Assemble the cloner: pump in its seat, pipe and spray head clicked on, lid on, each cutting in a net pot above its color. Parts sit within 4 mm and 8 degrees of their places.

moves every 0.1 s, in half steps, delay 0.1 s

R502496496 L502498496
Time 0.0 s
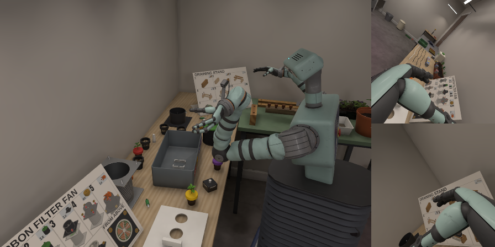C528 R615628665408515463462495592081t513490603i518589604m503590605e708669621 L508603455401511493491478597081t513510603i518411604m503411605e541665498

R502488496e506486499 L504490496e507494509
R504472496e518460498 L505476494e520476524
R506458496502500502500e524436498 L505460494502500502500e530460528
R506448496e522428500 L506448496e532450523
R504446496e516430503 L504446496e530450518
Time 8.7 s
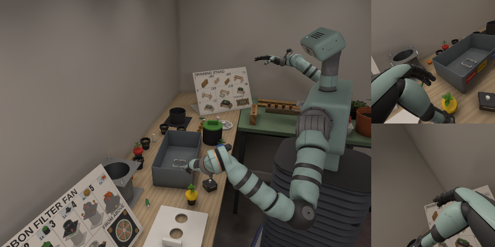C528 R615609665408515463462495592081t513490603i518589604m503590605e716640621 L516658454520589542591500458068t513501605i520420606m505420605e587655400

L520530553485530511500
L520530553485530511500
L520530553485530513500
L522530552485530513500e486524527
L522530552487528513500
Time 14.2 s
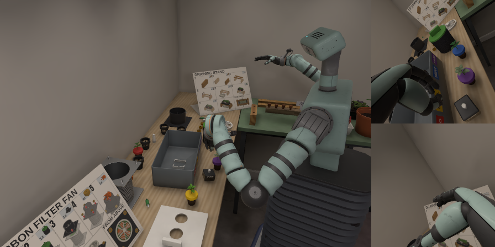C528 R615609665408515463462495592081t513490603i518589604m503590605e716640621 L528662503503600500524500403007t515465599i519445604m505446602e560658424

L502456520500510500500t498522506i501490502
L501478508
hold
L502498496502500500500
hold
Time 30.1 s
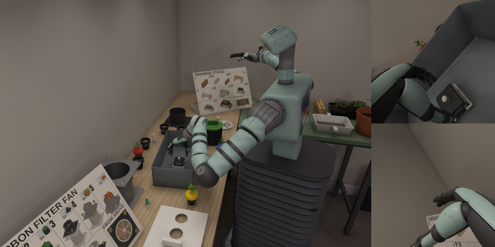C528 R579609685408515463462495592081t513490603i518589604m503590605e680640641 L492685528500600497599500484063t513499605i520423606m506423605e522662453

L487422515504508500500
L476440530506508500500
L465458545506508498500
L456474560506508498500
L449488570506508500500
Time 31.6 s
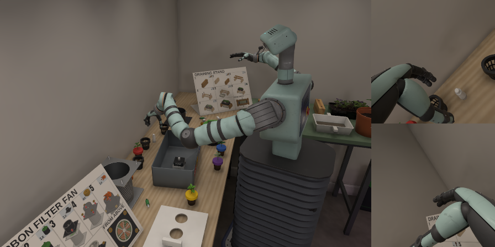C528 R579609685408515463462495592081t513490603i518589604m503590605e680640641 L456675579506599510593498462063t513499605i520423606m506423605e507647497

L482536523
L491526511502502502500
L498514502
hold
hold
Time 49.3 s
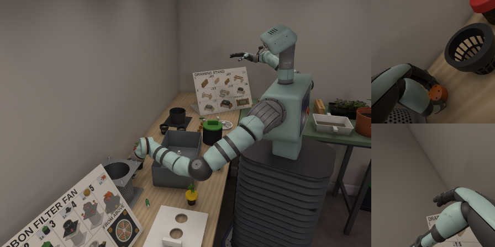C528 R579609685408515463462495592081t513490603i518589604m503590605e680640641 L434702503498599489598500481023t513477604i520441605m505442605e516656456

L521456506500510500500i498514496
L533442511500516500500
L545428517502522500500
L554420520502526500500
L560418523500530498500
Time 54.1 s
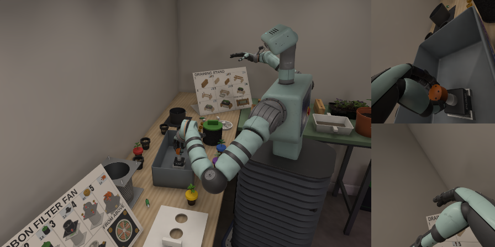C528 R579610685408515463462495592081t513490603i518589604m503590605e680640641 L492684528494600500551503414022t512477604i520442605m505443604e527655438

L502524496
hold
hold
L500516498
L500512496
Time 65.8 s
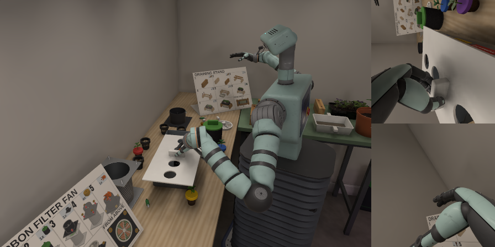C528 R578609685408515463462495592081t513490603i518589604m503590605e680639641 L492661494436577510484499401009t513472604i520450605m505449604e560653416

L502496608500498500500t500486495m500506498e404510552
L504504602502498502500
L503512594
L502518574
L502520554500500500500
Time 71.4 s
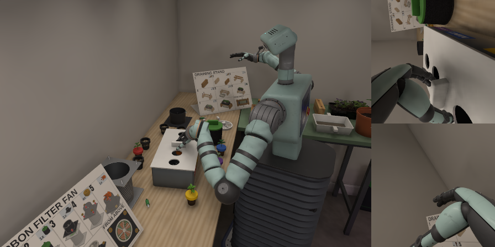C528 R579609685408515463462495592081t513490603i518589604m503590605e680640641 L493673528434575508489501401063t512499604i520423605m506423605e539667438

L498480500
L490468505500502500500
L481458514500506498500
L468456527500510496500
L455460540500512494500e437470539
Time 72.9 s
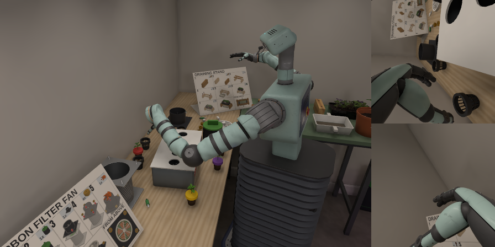C528 R578609685408515463462495592081t513490603i518589604m503590605e680640641 L456673561452584525455501411063t512499604i520423605m505423605e509654475

L483530513
L490518507500502500500
hold
hold
L500500496
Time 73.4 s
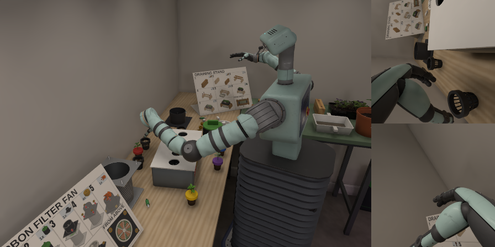C528 R579609685408515463462495592081t513490603i518589604m503590605e680640641 L452679564454585526451501413063t512499604i520423605m505423605e509654483

L496506498t500504500i500495500m500496500
L492512503
L487524507
L481536510500500502500m500498500
L477542510
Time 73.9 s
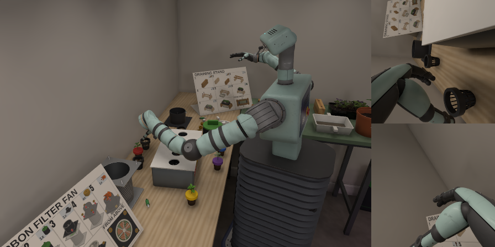C528 R579609685408515463462495592081t513490603i518589604m503590605e680640641 L450684566454585526451500413071t512503604i520418605m505419605e509654485

L477540510
L485528507
L492516505
L498506500
L500500496498500500500
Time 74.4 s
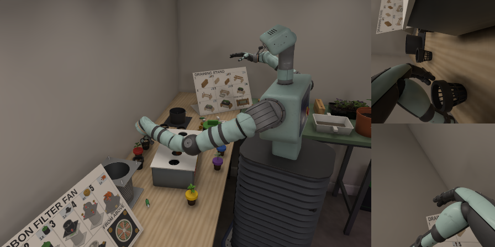C528 R579609685408515463462495592081t513490603i518589604m503590605e680640641 L445693568454585526451500413072t512503604i520418605m505418605e509653493

hold
L502496498
Rt500502501i500498501m500497500 Lt500496500i500502500m500503500
Rt500505501i500495501m500495500 Lt500491500i500508500m500509500
Rm500495500 Lt500487500i500511500m500512500
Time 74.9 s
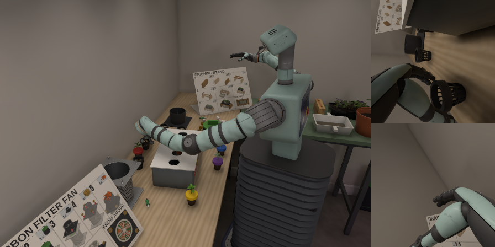C528 R579609685408515463462495592081t513491604i518588605m503588605e680640641 L445693568454585525451499413069t512501604i520420605m505420605e509653494

Rt500505500i500495500m500495500 Lt500488500i500511500m500512500
Rt500504501i500498500m500499500 Lt500495500i500509500m500505500
Rt500508501i500496501m500498500 Lt501500500i500499500m501500500
Rt500501500i500499500m500498500 Lt500495500i500500499m500501500
Lt501490500i500501500m500503500
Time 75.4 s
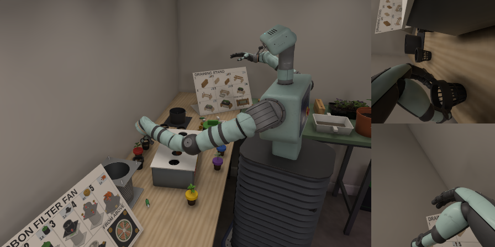C528 R579609685408515463462495592071t513499605i518581606m503583605e680640641 L445693568454585525451499413052t513494604i520429606m505429605e509653494

R500496496 Lt500487499i500505500m500505499
R495500492 L502490496t500489499m500506499
R487506487502498498500 L504480496500498500500t500489499i500507500m500507499
R474516480502498496500 L512462493500492500500m500507499
R460524473502496494500 L519448486502488500500
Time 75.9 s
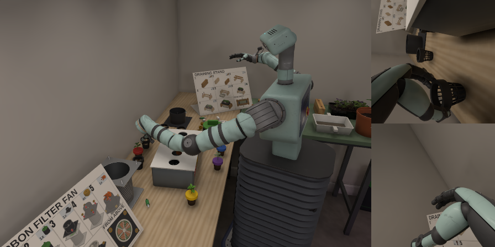C528 R576611683409516462461495592072t513497604i518581605m503582605e680640641 L445690568453585525452499412048t512490604i520429605m505429605e509653493

R447534462503494492500 L531432482502482500500
R436542455503494492500 L538420479500476500500
R432546451503494490500 L544416477500474500500
R430548451503494490500e462488527 L546414476502472500500e497490460
R428548451505492490500e452504528 L549416480502470500500e496486472
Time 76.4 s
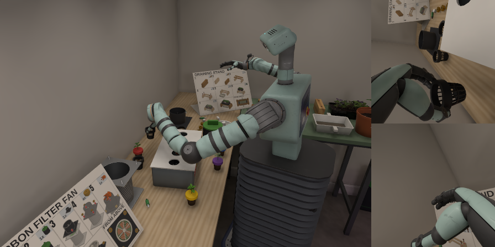C528 R559623673412524458456496590072t513497604i518581605m503582605e676636645 L455670563448584514472499404048t512490604i520430605m505430605e508653479

R428548451505492490500e442518527 L551422486500468498500e491480485
R428548451505494490500e433532521 L556436502500468498500
R426548452505494490500e427542516 L559452515500470500500
R426548454505494488500e423546510 L560468521500470500500
R428548451505492488500 L562482517500468498500
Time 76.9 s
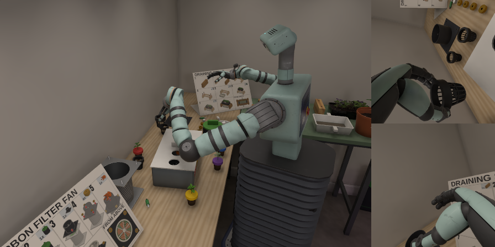C528 R539638660418534454450496586072t513497604i518581605m503582605e660642651 L470653562446584499501499400048t512490604i520430605m505430605e506649476

R428548451505492490500 L560490497500468498500
R428548451505494490500 L556496474502470500500
R426546450505494490500 L550498444502470500500
R426546450505492490500 L544502424500468498500
R428548449505492490500 L540512425500470498500t502489499
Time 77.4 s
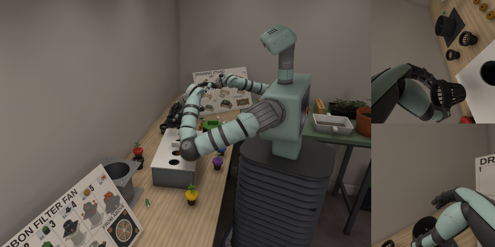C528 R519652647425544450443498582072t513497604i518581605m503582605e638654650 L485652555449584484531500405048t512490604i520430605m505430605e507649477

R428550451505494492500 L539522433500472498500
R426548452507494491500 L534528449498478498500
R426548452507494489500 L528528468498484498500
R428550453505494490500 L517524483498490498500
R428548453505494492500 L509518491
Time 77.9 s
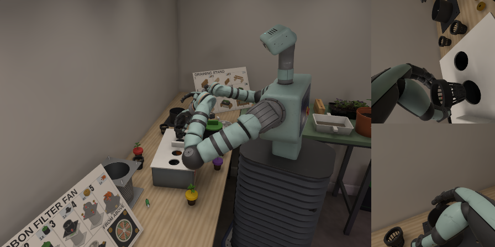C528 R498667633433553448438499578072t513497604i518581605m503582605e617661643 L494659542454585474550500413048t514491605i520430605m505430605e509652469

R430546453507494491500 L506508496500498500500
R434546455507494491500 L504500498
R445540462506494494500
R456530469504496496500
R470520478
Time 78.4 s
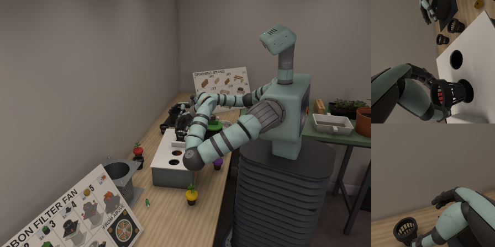C528 R480680622441560447433499574072t513497604i518581605m503582605e598662634 L495661541454585473551500414048t514491605i520430605m505430605e510654468

R485510487502500498500 Lt499489499
R496504494
hold
hold
hold
hold
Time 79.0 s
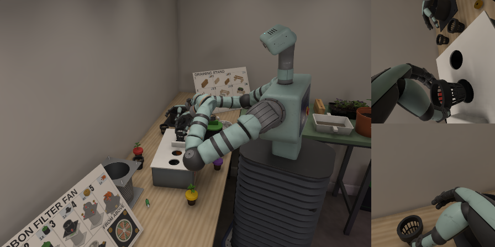C528 R477683619442562447432500574072t513497604i518581605m503582605e593662630 L495661541454585473551500414048t512490604i520430605m505430605e510653468

hold
R504492498 L504496502
hold
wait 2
R498502494 L502504498502500498500
R491508489 L504512498
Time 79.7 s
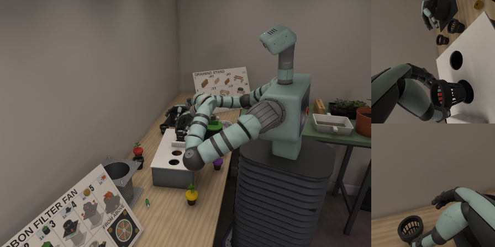C528 R477683619442562447432500574072t513497604i518581605m503582605e593662630 L495661541454585473551500414048t512490604i520430605m505430605e510654468

R483518481 L504522498502500498500
R474528476 L504532500504500496500t502489499i499505499
R472530472498500500500 L502538498
R474528472 L502536498
R480520477 L502526500
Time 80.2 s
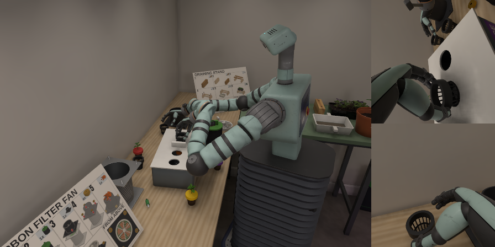C528 R470690613442561446432500573072t513497604i518581605m503582605e587662624 L495670541457587474551500414048t513491605i520430605m505430605e514657464

R489510487 L504514500
R496504494 L504504502
hold
Lt499489499
hold
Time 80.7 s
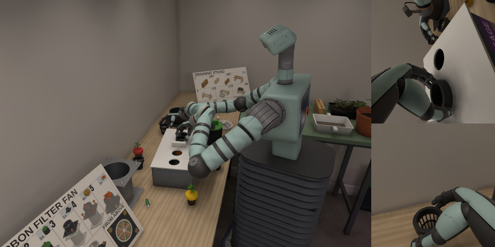C528 R467693610442561446432500573072t513497604i518581605m503582605e583661620 L495673541457587475551500414048t514491605i520430605m505430605e515659463

Rt500503500i500497500m500497500 Lt500492499i500504500m500504499
Rt500509500i500491500m500492500 Lt501497500i500501500m500502500
Rt500512500i500488500m500488500 Lt501501500i500499500m500499500
Rt500512500i500488500m500488500 Lt501501500i500498500
Rt500502500i500499500m500499500 Lt500502500i500498500m500498500
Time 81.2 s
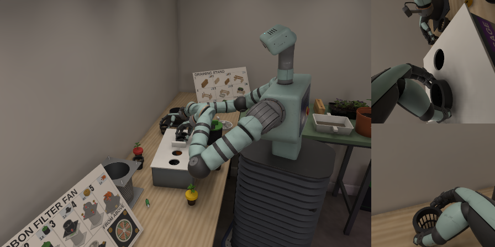C528 R467693610442561446432500574054t513506605i518572605m504573605e583661620 L495673541457587475551500414051t513492604i520429605m505429605e515659463

Rt500506500i500497500m500501500 Lt500502500i500498500m500498500
Rt500510500i500495500m500500499 Lt500506500i500495500m500494500
Rt500511500i500493500m500498500 Lt500507500i500494500m500493500
Rt501511499i500491499m500496499 Lm500495500
Rm500496500
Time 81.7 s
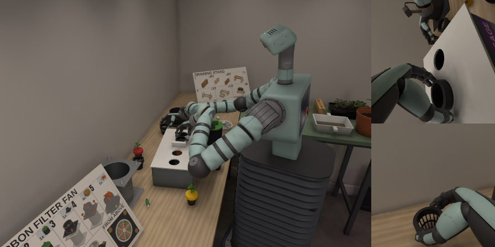C528 R468693610442561446432500574050t513509605i518571605m503572605e583661620 L495673541457587475551500414063t513498605i520423605m505422605e515659463

R504494500m500496500 L502496500
R504486500 L502488500
R502472500 L502478500500498500500
R502450498e497486516 L502466498502496498500
R502430498 L500458496504492494500
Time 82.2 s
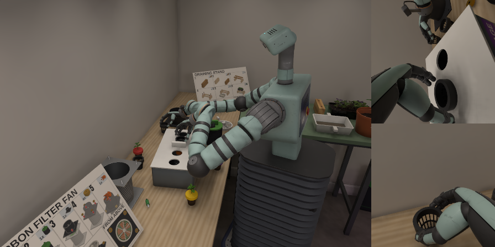C528 R468689610442561446432500574049t513509604i518570605m503570605e583661620 L495670541457587474552500414066t513500604i520422605m505421605e515658464

R502414500 L497454492507486489500
R502404500 L493452487509482487500e487484509
R504410500 L486460475511476485500e490484495
R502422498 L481470467515472483500
R502446500 L479478462517472483500
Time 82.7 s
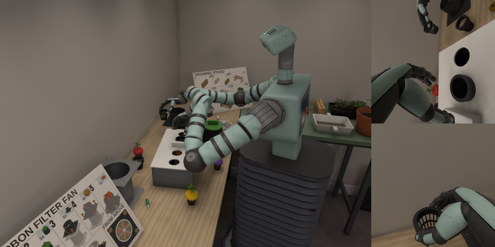C528 R468666610442561446432500574049t513509604i518570605m503570605e582655626 L493660537473593477565500424066t513500604i520422605m505421605e511654465

R502466500 L479482458517474483500
R504482498 L479484456517474485500
R504492500 L479484456519472485500e513496461
L479484458519472486500e517502465
L479484458519472488500e517500465
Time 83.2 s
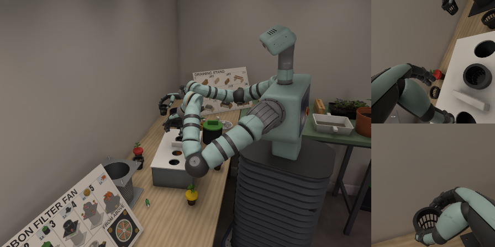C528 R468660610442561446432500574049t513509604i518570605m503570605e581653627 L487656525493599490583500444066t513500604i520422605m505421605e513650454

L479484456521472490500e519502464
L479484456521472490500e522506468
L479484456521472490500
R502496500 L481484457521474492500
L481486457522474494500
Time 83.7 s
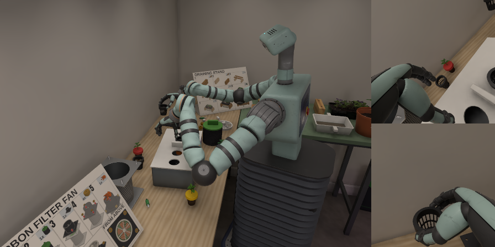C528 R468660610442561446432500574049t513509604i518570605m503570605e581652627 L480652513504599510595500468066t513500604i520422605m505421605e519651444

L481486455522472496500e527518482
L483484455522472496500e527522486
L483484457524474496500
L483486457524472498500
L483486455522472500500
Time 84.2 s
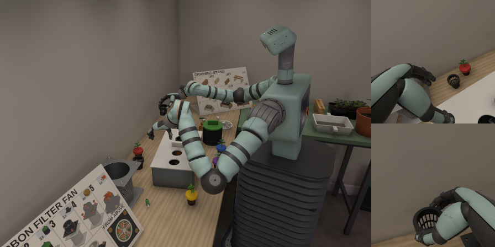C528 R467660610442561446432500573049t513509604i518570605m503570605e581652627 L474649502503594534600500493066t513500604i520422605m505421605e527655438

L483486457522472502500
L483486457524472502500e522530504
L483486457522474504500e521532508
L483486459522474504500e521528508
L485486459523472506500e521526510
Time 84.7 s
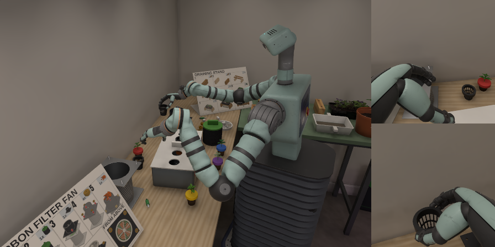C528 R467661610442561446432500574049t513509604i518570605m503570605e581653627 L468645490490584553598500519066t513500604i520422605m505421605e534662436

L485486457523472508500e521528514
L485486459521474508500e517528519
L485488463521474508500
L488490469517476509500
L492490475513482507500
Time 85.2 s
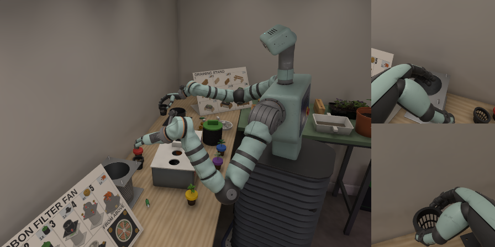C528 R467660610442561446432500574049t513509604i518570605m503570605e581652627 L462642479469569565590500544066t513500604i520422605m505421605e540669440

L495492482508488505500
L497494490504492504500
hold
hold
hold
hold
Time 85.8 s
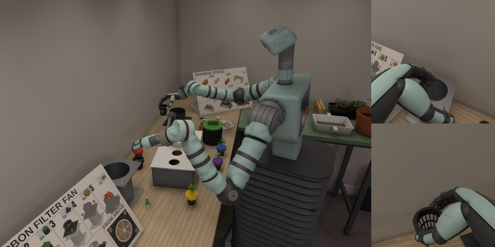C528 R467661610442561446432500574049t513509604i518570605m503570605e581652627 L460641475461565566586500551066t513500604i520422605m505421605e541671442

hold
L504494502
hold
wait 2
B499504500
B496516500
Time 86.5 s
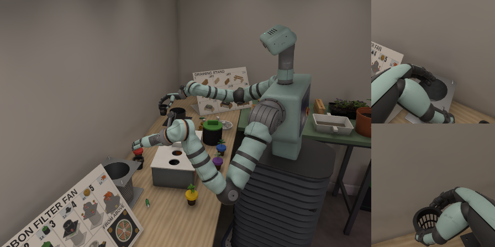C528 R467661610442561446432500574049t513509604i518570605m503570605e581652627 L460641475461565566586500551066t513500604i520422605m505421605e541671442

Rt502511499i499492500 L502498496502500500500 B492531499
B489542499
B488545500
B489541500
B492530499
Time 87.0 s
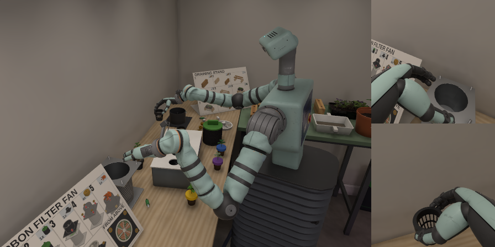C528 R462660590442562447432500574049t514509604i518570605m503570605e576652610 L455641455462564566586499551066t513500604i520422605m505421605e537671425

B496515500
hold
hold
hold
Rt499510499
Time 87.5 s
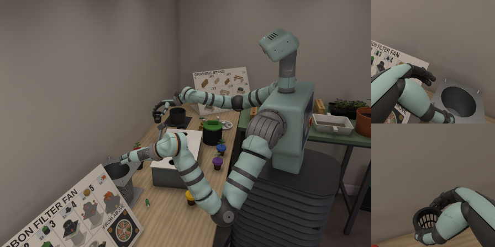C528 R461661587442561446432501574049t514509604i518570605m503570605e575652602 L454640452461565566586500551066t513500604i520422605m505421605e534671417

hold
hold
hold
hold
hold
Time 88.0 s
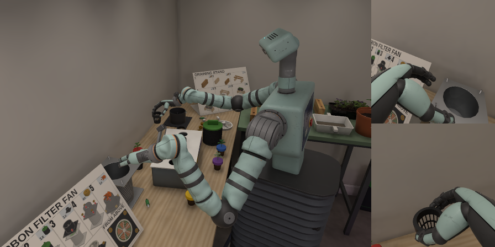C528 R461660585442561446432500574049t513509604i518570605m503570605e574652602 L454641450461564566586499551066t513500604i520422605m505421605e535671417

R504488500
R504478494
R507472485500498500500
R512470473500494500500
R518470454500492500500
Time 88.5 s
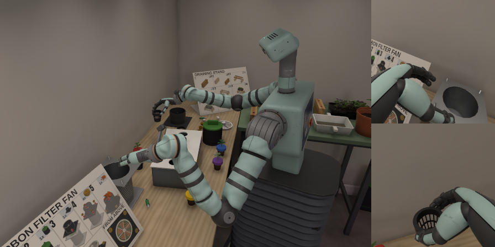C528 R462656583443561446431500573049t513509604i518570605m503570605e574651602 L454641450462564566586499551066t513500604i520422605m505421605e535671417

R523474436500490500500
R528482420502488500500
R531492407502488500500
R532496403500488500500
R532498403500486500500
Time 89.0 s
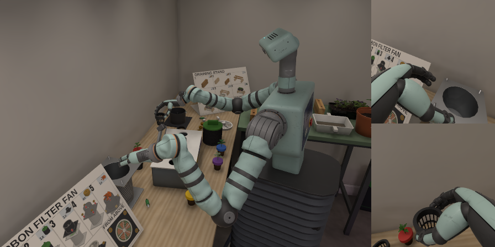C528 R468652562448562441425499566049t513509604i518570605m503570605e573654598 L454641451461564566586499551066t513500604i520422605m505421605e535671417

R533496405502486500500e490510473
R533496405500486500500e488508471
R532496403500486500500e484498477
R532496403502488500500e477476494
R532496403502488498500e473466494
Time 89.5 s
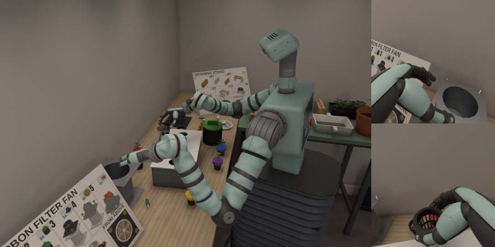C528 R477652534456563436417499556049t513509604i518570605m503570605e571658591 L454641451461564566586499551066t513500604i520422605m505421605e534671417

R533498405500486498500e471466488
R533498405500486500500e474478476
R531500407500486500500e479494460
R528508418500488500500e485504457
R525516432502490500500
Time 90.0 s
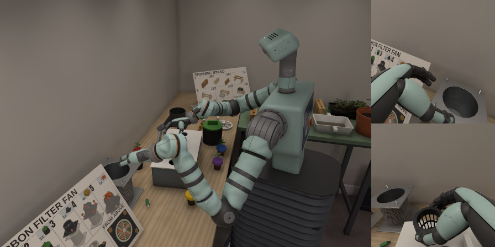C528 R485653508464564432411499546049t513509604i518570605m503570605e564652585 L454641451461564566586500551066t513500604i520422605m505421605e535671417

R518524450500490500500
R514526469500492500500
R509522485
R506516496500498500500
R502508500
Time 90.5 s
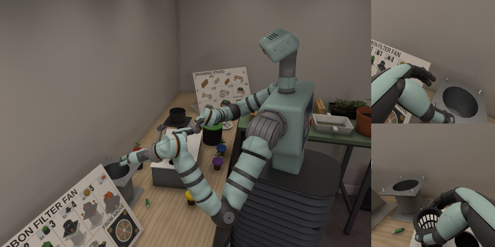C528 R489660497469564430408499540049t513509604i518570605m503570605e563655578 L454641451461564566586500551066t513500604i520422605m505421605e534671417

hold
hold
hold
R504502502
R504512502
R502524502498500502500
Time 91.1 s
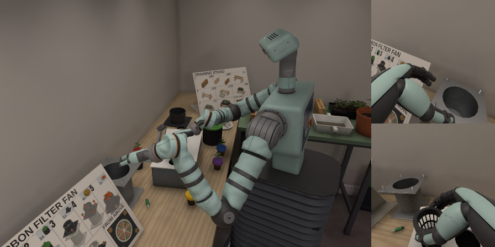C528 R489662498469564430408499540049t513509604i518570605m503570605e564655578 L454641451461564566586499551066t513500604i520422605m505421605e534671417

R502534502
R502538500e510512501
R502536500e508508499
R504526502
R504514502
